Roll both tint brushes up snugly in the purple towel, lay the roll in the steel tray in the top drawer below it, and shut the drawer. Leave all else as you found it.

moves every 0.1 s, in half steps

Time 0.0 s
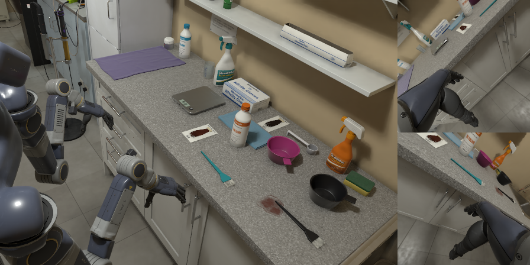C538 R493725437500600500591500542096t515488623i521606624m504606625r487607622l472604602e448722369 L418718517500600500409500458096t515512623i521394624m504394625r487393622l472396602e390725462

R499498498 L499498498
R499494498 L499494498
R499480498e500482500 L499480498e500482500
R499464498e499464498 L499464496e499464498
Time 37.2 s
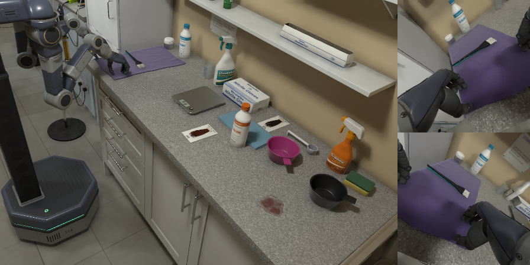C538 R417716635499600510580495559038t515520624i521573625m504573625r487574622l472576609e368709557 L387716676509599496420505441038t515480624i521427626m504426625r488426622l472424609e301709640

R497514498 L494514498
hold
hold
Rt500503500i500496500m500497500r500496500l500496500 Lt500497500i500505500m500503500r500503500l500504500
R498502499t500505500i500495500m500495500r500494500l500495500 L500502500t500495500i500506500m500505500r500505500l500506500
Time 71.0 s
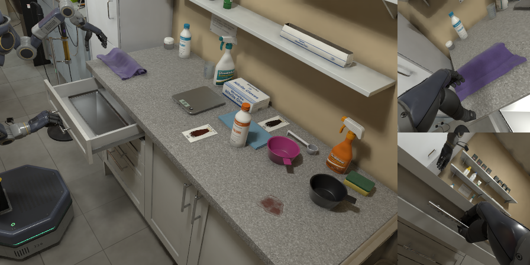C538 R358751565566557549545418535000t515540623i523548623m505546622r487547621l471555610e317687480 L388697662504600494420500440079t515500625i521406626m504406626r487406622l472405607e304697640

R428498450e483476483 L606502508
R433498453e482478487 L606504508500500500500
R454498469 L603508511
L599514513498500499500
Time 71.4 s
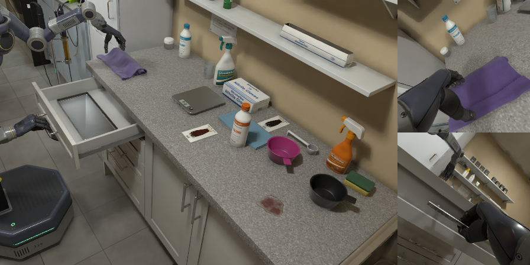C538 R348751557566557549545418535000t515540623i523548623m505546622r488547621l471555610e314683477 L412698665502600494420498440079t515500625i521406626m504406626r487406622l472404607e318685643

Rr501498499 L590530516
L574544517
R494496498 L543550512
L515550506
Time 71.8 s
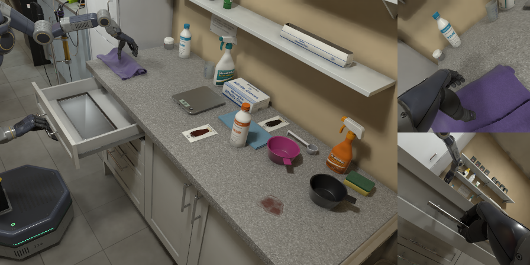C538 R348751557566557549545418535000t515541623i523548623m505546622r488547621l471555610e314683477 L425708667502600493420497440079t515500625i521406626m504406626r487406622l472404607e327675642

Rr500498499 L500552503
L496548499
Rl502495498 L496530499
hold
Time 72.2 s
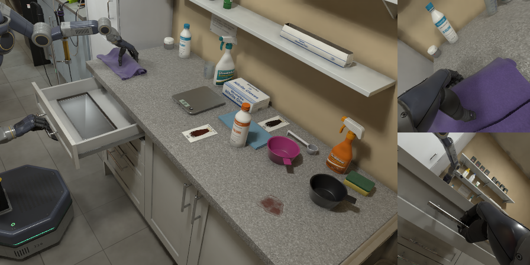C538 R348751557566557549545418535000t515541623i523548623m505546622r488547621l472555610e314683477 L426717668503600493420498440079t515500625i521406626m504406626r487406622l472404607e326677641

Rt505531484
hold
hold
hold
L496498502
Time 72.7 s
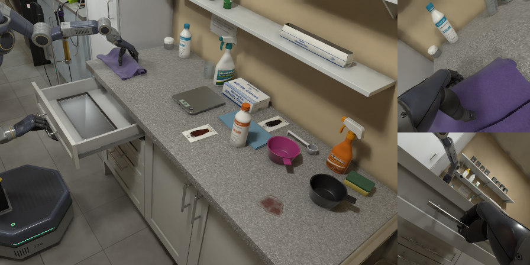C538 R348751557566557549545418535000t515541623i523548623m505546622r488547621l472555610e314683477 L426717668503600493420498440079t515500625i521406626m504406626r487406622l472404607e326677641

hold
hold
hold
hold
hold
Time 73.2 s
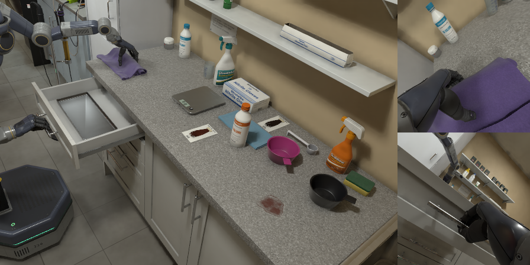C538 R348751557566557549545418535000t515541623i523548623m505546622r488547621l472555610e314683477 L426717668503600493420498440079t515500625i521406626m504406626r487406622l472404607e326677641

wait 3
Rl501495499
hold
hold
Rl502494498
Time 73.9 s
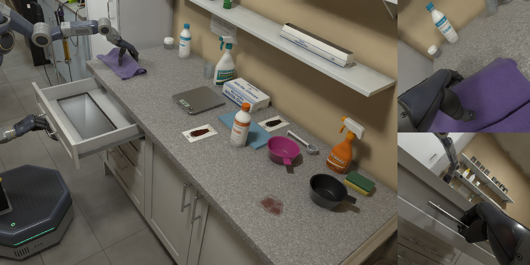C538 R348751557566557549545418535000t515541623i523548623m505546622r488547621l471555611e314683477 L426717668503600493420498440079t515500625i521406626m504406626r487406622l472404607e326677641

hold
hold
hold
hold
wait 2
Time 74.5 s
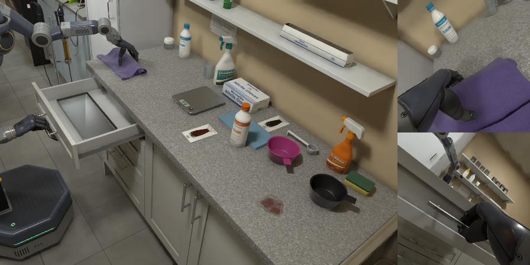C538 R348751557566557549545418535000t515541623i523548623m505546622r488547621l471554610e314683477 L426717668503600493420498440079t515500625i521406626m504406626r487406622l472404607e326677641

Rr500499500
hold
hold
Rr501497499
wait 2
Rr500498499
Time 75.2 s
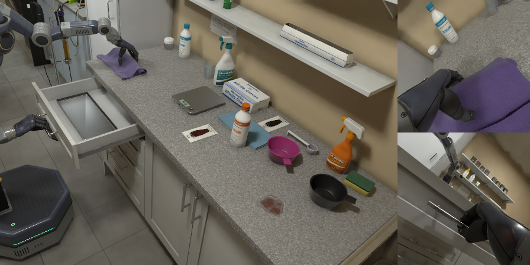C538 R348751557566557549545418535000t515541623i523548623m505546622r488547622l471554610e314683477 L426717668503600493420498440079t515500625i521406626m504406626r487406622l472404607e326677641

hold
hold
Rr500499499
hold
hold
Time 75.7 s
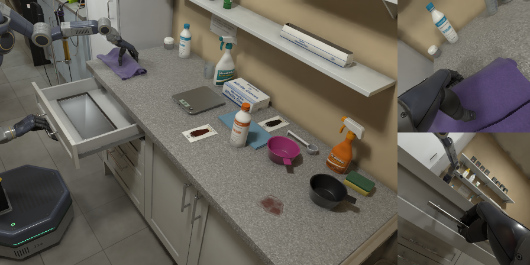C538 R348751557566557549545418535000t515541623i523548623m505546622r487547621l471554610e314683477 L426717668503600493420498440079t515500625i521406626m504406626r487406622l472404607e326677641

Rr501498499
Lt500495500i500506500m500506500r500506500l500506502
Lt500489500i500512500m500512500r500511500l500511502
Lm500512500r500511500l500510502
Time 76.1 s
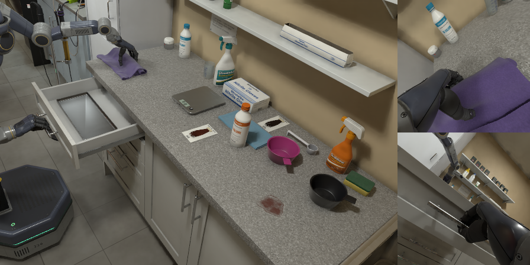C538 R348751557566557549545418535000t515541623i523548623m505546622r488547621l471554610e314683477 L426717668503600493420498440069t515496625i521412626m504412626r487411622l473411609e326677641

Lt500490500i500511500m500512500r500512500l500513500
Lt500490500i500512500m500512500r500512500l500512500
Lt500490500i500512500m500512500r500512500l500512500
Lt500491500i500506500m500506500r500505500l500505500
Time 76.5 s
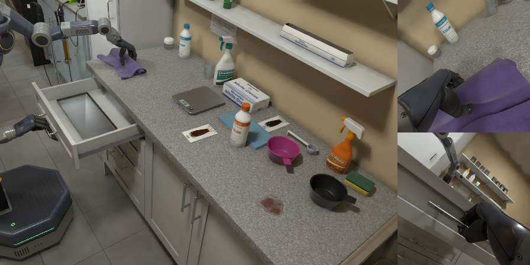C538 R348751557566557549545418535000t515541623i523548623m505546622r488547621l471554610e314683477 L426717668503600493420498440040t515483625i521428626m504428626r487428622l472427609e326677641

Rr500499499 Lt500490500i500506500m500505500r500505500l500504500
Lt500497499i500504499m500502499r500507500l500506500
Lt501492498i499508499m500505499r500509500l500508500
Lt501488497i499510498m500507498r500508500l500507500
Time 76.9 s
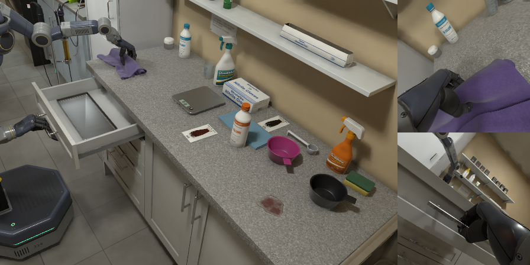C538 R348751557566557549545418535000t515541623i523548623m505546622r488547621l471554610e314683477 L426717668503600493420498440032t515479624i521432625m504432625r487435622l472434609e326677641

hold
Rr500499500
L497498500t500492499i500505499m500503500r500503500l500502500
Lt500494499l500502500
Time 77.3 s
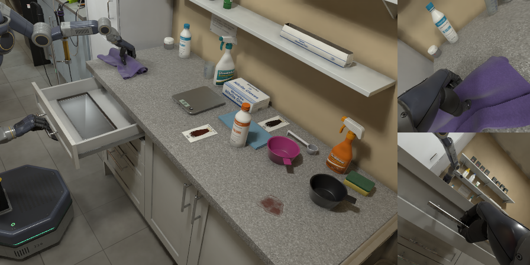C538 R348751557566557549545418535000t515541623i523548623m505546622r488548621l471554610e314683477 L425717668503600493420498440021t516473623i520437625m504437624r487439622l472437609e326677641

Rr500498499 Lt500496500i500503500l500503500
Lt500497500r500503499l500503500
Lt500498500
Lm500501501r500503499l500503500
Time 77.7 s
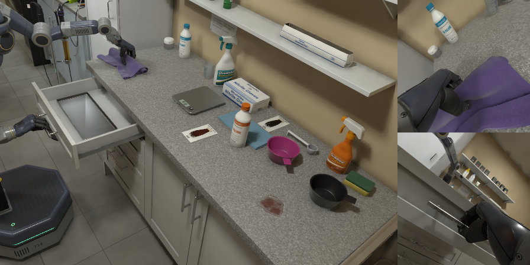C538 R348751557566557549545418535000t515541623i523548623m505546622r487547621l471554610e314683477 L426717668503600493420498440022t516475624i520437625m504438624r487441622l472440609e326677641

Lt500498500
L496490499
L492462494m500501500r501502500
L487438483501500498500m500501500l500501500
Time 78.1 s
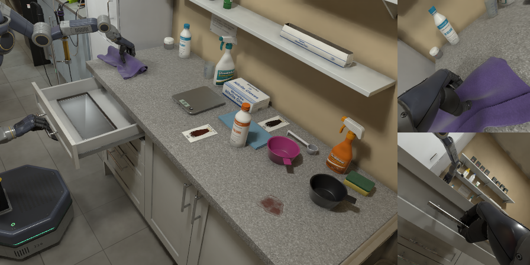C538 R348751557566557549545418535000t515541623i523548623m505546622r487547621l471554610e314683477 L425712667503600493420498440023t516476625i520438625m504439625r487443622l472441609e326677642

L483430463505500494500m500501500r500502500
L479436440508500489500m500501500r500502500l500501500
L474444424511500488500
L467456414510502490500
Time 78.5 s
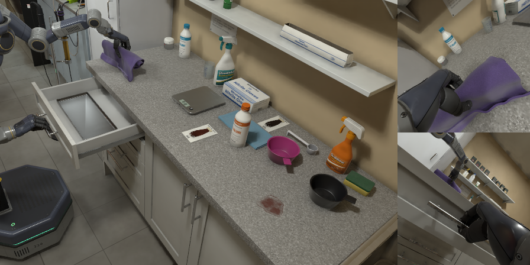C538 R348751557566557549545418535000t515541623i523548623m505546622r487547621l471554610e314683477 L421699653511599500420509440022t516476625i520438625m504439625r487444622l472442609e323683638

L460476409l500501500
L457490407t499497499m500501500
L455498405
L454502404
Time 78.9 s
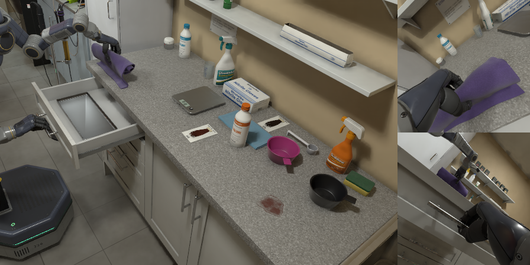C538 R348751557566557549545418535000t515541623i523548623m505546622r487547621l471554610e314683477 L413697635513599501420511441022t516476625i520438625m504440625r488444622l472443609e319689631

L451502405
L452506406e488518476
L455514410
L455524413
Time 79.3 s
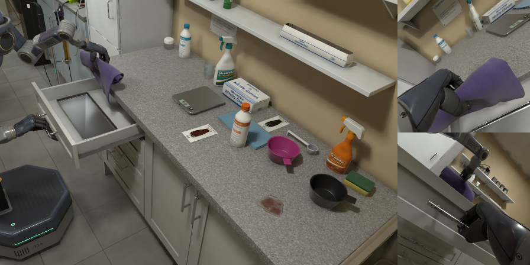C538 R348751557566557549545418535000t515541623i523548623m505546622r487547621l471554610e314683477 L402699612513599501420511441022t515476624i520438625m504440625r488444622l472443609e315694625

L457538419
L460554429500500500500
L470568446
L479582465
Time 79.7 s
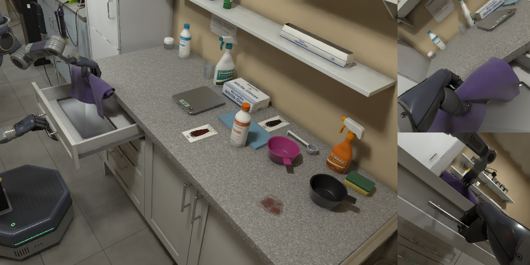C538 R348751557566557549545418535000t515541623i523548623m505546622r487547621l471554610e314683477 L395713598513599501420511441022t515476624i520438625m504440625r488444622l472443609e308699620

L489594485
L494586495
L494548501
L497512500
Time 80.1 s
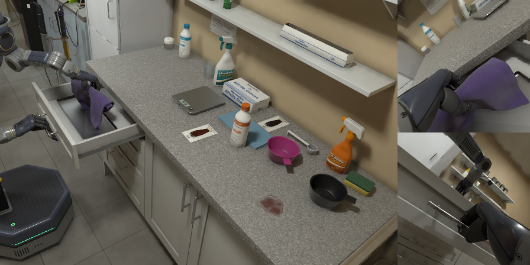C538 R348751557566557549545418535000t515541623i523548623m505546622r487547621l471554610e314683477 L394727597512599501420511441022t515476624i520438625m504440625r488444622l472443609e301703620

hold
hold
hold
hold
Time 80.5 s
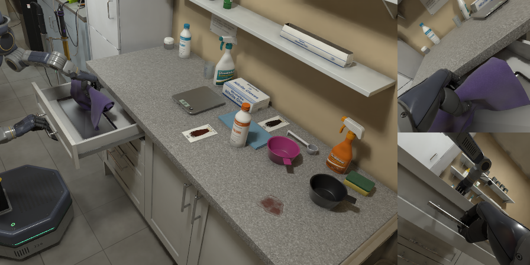C538 R348751557566557549545418535000t515541623i523548623m505546622r487547621l471554610e314683477 L394727597512599501420511441022t515476624i520438625m504440625r488444622l472443609e301702620

hold
hold
hold
hold
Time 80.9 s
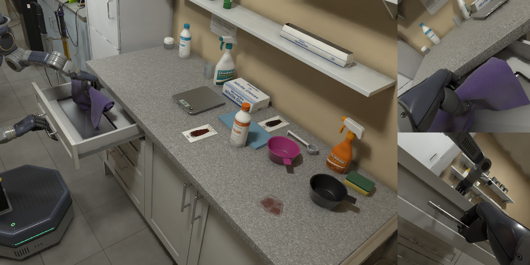C538 R348751557566557549545418535000t515541623i523548623m505546622r487547621l471554610e314683477 L394727597512599501420511441022t515476624i520438625m504440625r488444622l472443609e301702620

hold
hold
hold
hold
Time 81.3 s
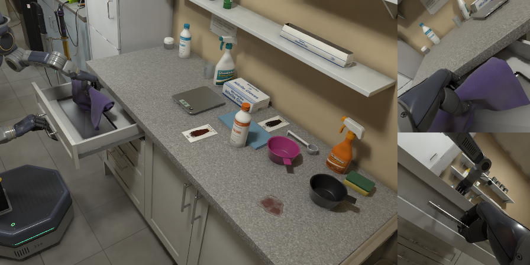C538 R348751557566557549545418535000t515541623i523548623m505546622r487547621l471554610e314683477 L394727597512599501420511441022t515476624i520438625m504440625r488444622l472443609e302702620

hold
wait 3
Rr501499500 L496500502508502486500
L496504502517504473500
L496504502521504468500
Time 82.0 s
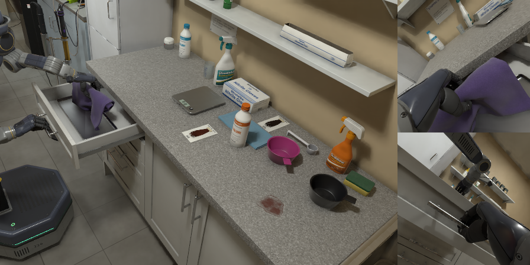C538 R348751557566557549545418535000t515541623i523548623m505546622r488548622l471555610e314683477 L395728597525596509421526444022t515476624i520438625m504440625r488444622l472443609e297704620

Rr500498499 L497504500521504468500
L497506500521504468500
L497506500521504468500
L496506502521504468500
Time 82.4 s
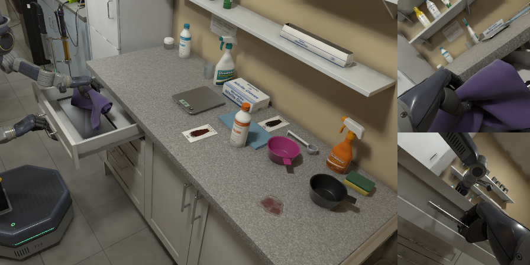C538 R348751557566557549545418535000t515541623i523548623m505546622r487547622l471554610e314683477 L396729598545587521428549451022t515476624i520438625m504440625r488444622l472443609e289707620

Rr500499500 L498506503518504471500
L497504500513504482500
L497500500505502494500
L497498500
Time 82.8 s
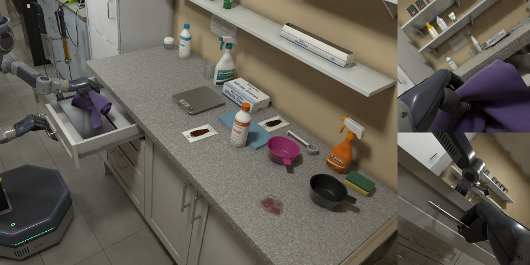C538 R348751557566557549545418535000t515541623i523548623m505546622r487547622l471554610e314683477 L396730598557578528434563459022t515476624i520438625m504440625r488444622l472443609e286708620

hold
hold
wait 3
L497460500
L499422502499500502500
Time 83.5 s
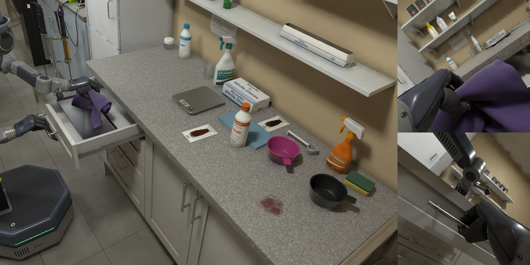C538 R348751557566557549545418535000t515541623i523548623m505546622r487547622l471554610e314683477 L396727598557578527434563458022t515476624i520438625m504440625r488444622l472443609e286708620

L515408513494498508500
L529414524491498513500
L521446518493500510500
hold
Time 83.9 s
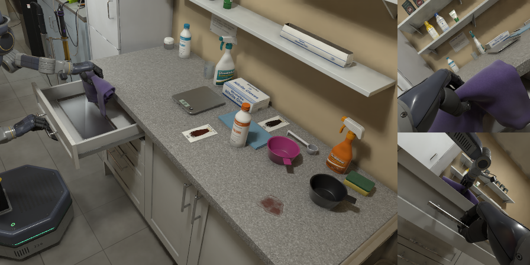C538 R348751557566557549545418535000t515541623i523548623m505546622r487547622l471555610e314683477 L401711601551582524431556455022t515476624i520438625m504440625r488444622l472443609e293706621

hold
Rr501498499
hold
hold
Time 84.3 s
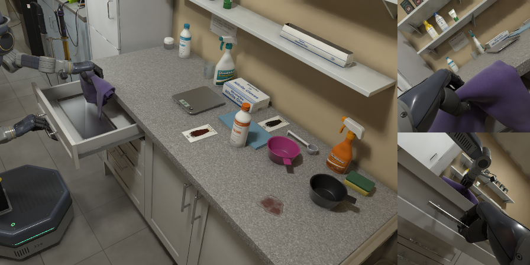C538 R348751557566557549545418535000t515541623i523548623m505546622r488547622l471555610e314683477 L401710602551583524430556455022t515476624i520438625m504440625r488444622l472443609e293706621

hold
hold
Rr500497499
hold
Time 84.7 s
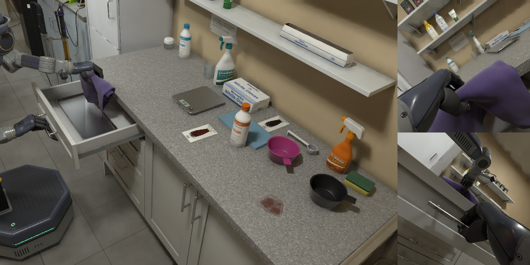C538 R348751557566557549545418535000t515541623i523548623m505546622r488547622l471555610e314683477 L401710602551583524430556455022t515476624i520438625m504440625r488444622l472443609e293706621

hold
Rr501498499
hold
hold
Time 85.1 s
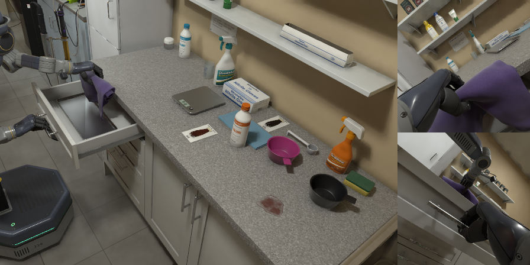C538 R348751557566557549545418535000t515541623i523548623m505546622r488547622l471555610e314683477 L401710602551583524430556455022t515476624i520438625m504440625r488444622l472443609e293706621

hold
hold
hold
Rr500498498
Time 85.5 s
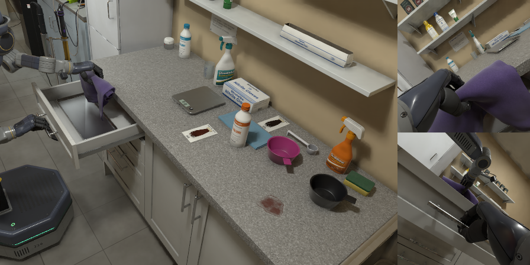C538 R348751557566557549545418535000t515541623i523548623m505546622r488547622l472555610e314683477 L401710602551583524430556455022t515476624i520438625m504440625r488444622l472443609e293706621

hold
hold
Rt505530485
hold
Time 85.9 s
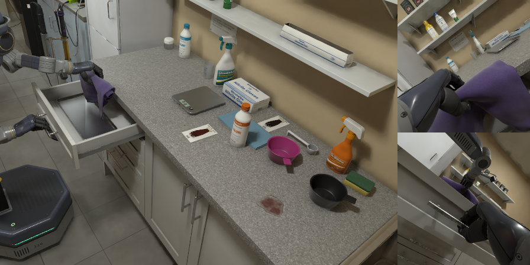C538 R348751557566557549545418535000t515541623i523548623m505546622r487547621l471555610e314683477 L401710602551583524430556455022t515476624i520438625m504440625r488444622l472443609e293706621

hold
hold
hold
hold
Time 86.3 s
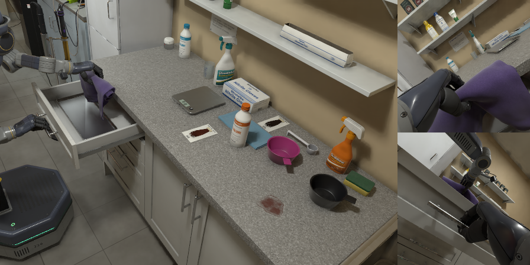C538 R348751557566557549545418535000t515541623i523548623m505546622r487547621l471554610e314683477 L401710602551583524430556455022t515476624i520438625m504440625r488444622l472443609e293706621

hold
hold
hold
Rl501494498
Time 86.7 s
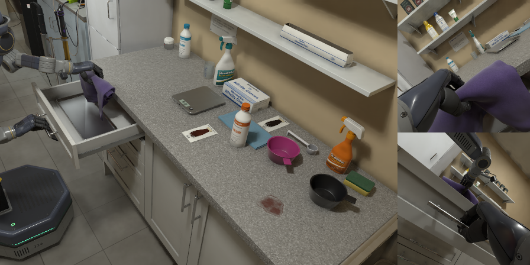C538 R348751557566557549545418535000t515541623i523548623m505546622r487547621l471554610e314683477 L401710602551583524430556455022t515476624i520438625m504440625r488444622l472443609e293706621

hold
hold
Rl502494498
hold
